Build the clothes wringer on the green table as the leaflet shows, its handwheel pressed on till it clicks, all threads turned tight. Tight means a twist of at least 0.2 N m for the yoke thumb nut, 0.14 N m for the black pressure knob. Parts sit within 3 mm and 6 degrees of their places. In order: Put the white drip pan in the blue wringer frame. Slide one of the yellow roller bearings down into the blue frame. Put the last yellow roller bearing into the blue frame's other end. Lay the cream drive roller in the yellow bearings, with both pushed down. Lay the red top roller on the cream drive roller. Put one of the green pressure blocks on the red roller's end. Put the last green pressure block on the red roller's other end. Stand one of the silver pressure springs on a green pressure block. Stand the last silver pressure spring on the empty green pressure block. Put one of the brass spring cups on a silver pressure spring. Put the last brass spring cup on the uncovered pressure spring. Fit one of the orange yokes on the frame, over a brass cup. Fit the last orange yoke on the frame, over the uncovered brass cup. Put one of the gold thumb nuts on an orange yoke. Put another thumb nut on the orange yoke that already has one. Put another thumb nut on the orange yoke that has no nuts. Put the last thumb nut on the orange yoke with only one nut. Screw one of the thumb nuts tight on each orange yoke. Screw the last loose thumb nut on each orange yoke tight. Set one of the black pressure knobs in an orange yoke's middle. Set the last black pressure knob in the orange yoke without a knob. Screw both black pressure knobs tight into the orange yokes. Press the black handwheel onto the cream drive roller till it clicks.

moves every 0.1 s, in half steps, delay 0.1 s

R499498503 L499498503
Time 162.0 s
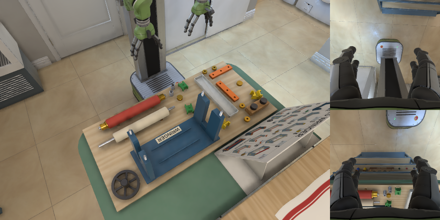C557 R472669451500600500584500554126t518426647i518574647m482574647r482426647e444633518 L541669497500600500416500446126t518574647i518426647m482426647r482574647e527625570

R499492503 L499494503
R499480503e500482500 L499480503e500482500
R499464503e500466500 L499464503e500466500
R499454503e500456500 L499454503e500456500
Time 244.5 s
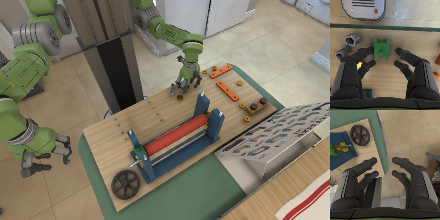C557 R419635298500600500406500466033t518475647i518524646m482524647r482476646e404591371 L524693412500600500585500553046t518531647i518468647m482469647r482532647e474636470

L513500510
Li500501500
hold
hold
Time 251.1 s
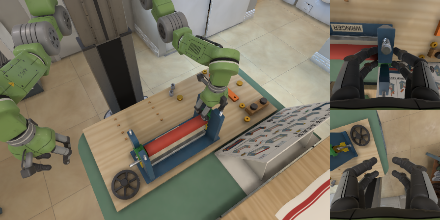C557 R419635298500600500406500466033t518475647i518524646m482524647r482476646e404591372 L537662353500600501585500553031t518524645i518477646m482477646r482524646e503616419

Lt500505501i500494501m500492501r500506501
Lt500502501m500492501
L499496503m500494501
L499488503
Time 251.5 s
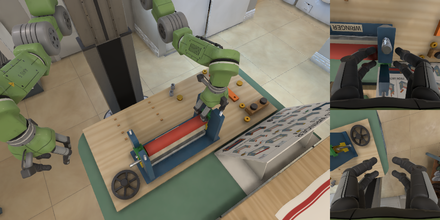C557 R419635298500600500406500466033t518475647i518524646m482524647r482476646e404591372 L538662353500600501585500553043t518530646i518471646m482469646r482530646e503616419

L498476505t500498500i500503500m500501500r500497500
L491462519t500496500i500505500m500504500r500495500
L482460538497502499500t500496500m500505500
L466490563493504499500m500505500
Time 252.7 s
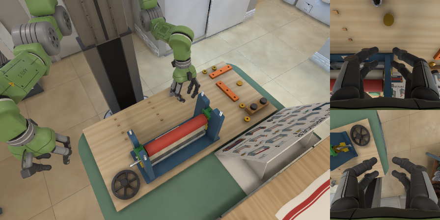C557 R419635298500600500406500466033t518475647i518524646m482524647r482476646e404591371 L514677385515593467589502545033t518525646i518476646m482475646r482524646e474636481

L443520566444504472500
L455498557452504475500
L470480541466504482500
L485480522481504491500
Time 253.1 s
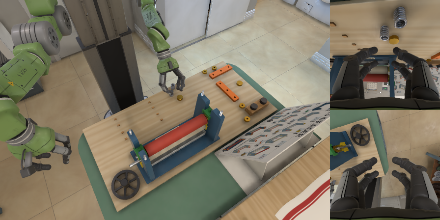C557 R418634298500600500406500466033t518475647i518524646m482524647r482476646e404591371 L504679398529573438590500543033t518525647i518476647m482475646r482525646e473625514

L495490509
L500498500497500499500
hold
hold
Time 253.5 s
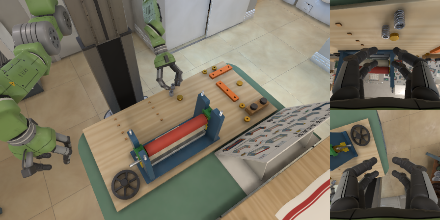C557 R419635298500600500406500466033t518475647i518524646m482524647r482476646e404591371 L503677399530568433591501542033t518525647i518476647m482475646r482525646e474623517

hold
L501510502499500498500
L500524500
L500536500
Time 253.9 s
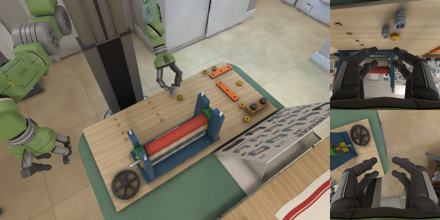C557 R419635298500600500406500466033t518475647i518524646m482524647r482476646e404591371 L503679399531568433591500542033t518525647i518476647m482475646r482525646e475623516

L500540500
L501532502
L499520503t500497500i500503500m500502500r500498500
L499508503t500491500i500508500m500508500r500492500
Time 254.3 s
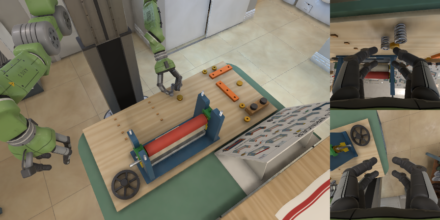C557 R419635298500600500406500466033t518475647i518524646m482524647r482476646e404591371 L503686399531568433591500542033t518525647i518476647m482475646r482525646e474625515

Lt500496500i500502500m500503500r500498500
Lt500495498i500507498m500507498r500493498
Lt500498500i500502500m500501500r500498500
Lt500495500i500504500m500504500r500496500
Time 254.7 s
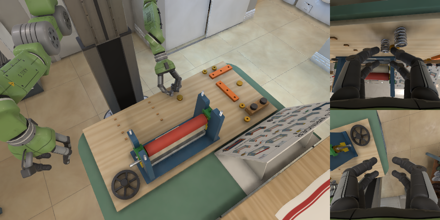C557 R419635298500600500406500466033t518475647i518524646m482524647r482476646e404591371 L503687399531568433591500542021t518518646i518481646m482481646r482519646e474625515

Lt500497501i500500501m500502501
Lt500502500i500498500m500504500r500496500
Lt500499499i500502499m500501500r500499500
Lt500495498i500508497m500505498r500495498
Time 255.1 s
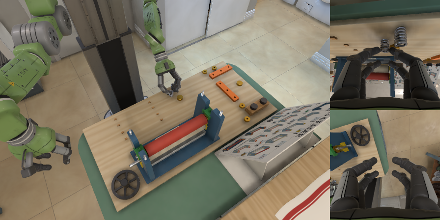C557 R419635298500600500406500466033t518475647i518524646m482524647r482476646e404591371 L503687399531568433591500542021t518517647i518481647m482484646r482516646e474625515

L498490501t500490497i500513496m500509496r500491496
L499476498t500489497i500514496m500511496r500489496
L495450489
L492430475499498498500i500514495
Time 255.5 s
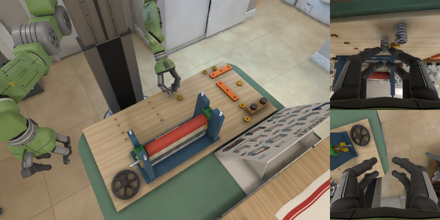C557 R419635298500600500406500466033t518475647i518524646m482524647r482476646e404591371 L503683398531568433591500542016t519515646i518483646m482492643r482507643e476624515

L487420454m500502499
L482422434497498499500
L477428421497496499500
L474434413497496499500
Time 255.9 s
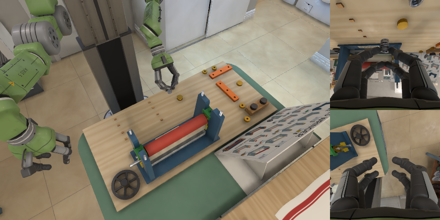C557 R419635298500600500406500466033t518475647i518524646m482524647r482476646e404591371 L500667387532567433590500543016t519515647i518483646m482493643r482506643e484630504

L472438410497496499500
L472444410497496499500
L472448410497496499500
L474450409497498499500
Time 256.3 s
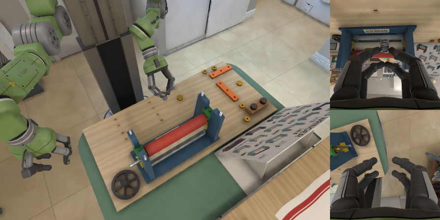C557 R419635298500600500406500466033t518475647i518524646m482524647r482476646e404591371 L494655368535565433589500546016t519515647i518483646m482493643r482506643e484637479

L473450407497498499500
L472452405497496499500
L470454404497496499500
L468458405497496499500
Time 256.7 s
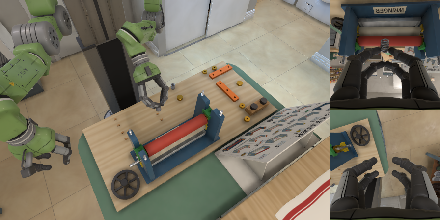C557 R419635298500600500406500466033t518475647i518524646m482524647r482476646e404591371 L488645347537564433588500548016t519515647i518483646m482493643r482506643e479637455

L468460405
L465464404497498499500
L464472407497496499500
L464482411
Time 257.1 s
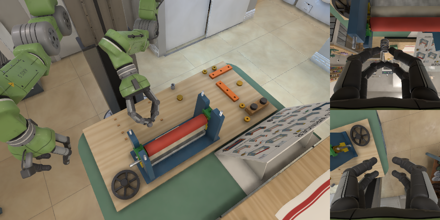C557 R418635298500600500406500466033t518475647i518524646m482524647r482476646e404591371 L481637326540563433586499551016t519515647i518483646m482493643r482506643e473631432

L469492433498498501500
L475500458
L488504481
hold
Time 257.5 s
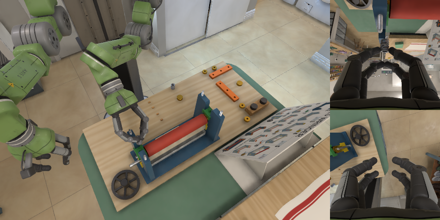C557 R418635297500600500406500466033t518475647i518524646m482524647r482476646e404591372 L475636312541563434585499553016t519515647i518483646m482493643r482506643e469627422

hold
hold
hold
hold
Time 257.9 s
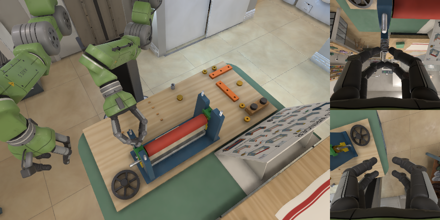C557 R419635298500600500406500466033t518475647i518524646m482524647r482476646e404591372 L475636312541562433585500552016t519515647i518483646m482493643r482506643e469627423

L499502503499500498500
L500506504
L500510504
L502514504
